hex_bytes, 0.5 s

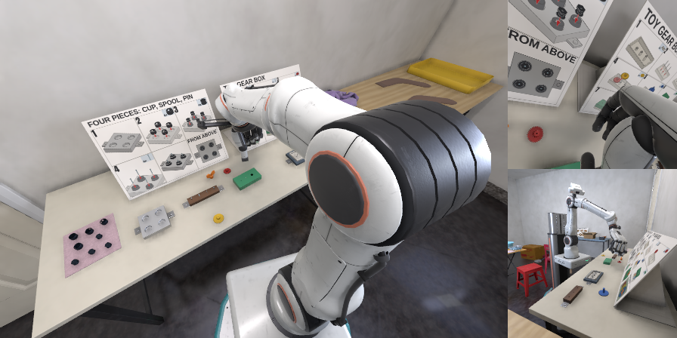R -31 539 557, 15 98 -14, 1 14 99, 25, tips 23 32 157, 24 94 157, 8 62 105, -14 57 94, -30 56 84. Base. Head -15 49. Camera 621, 0 75 66, 100 0 0

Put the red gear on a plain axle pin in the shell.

B1D71C96777C7B1C58DF780B82D8038008008008008008008008008007F3800807800800800800800
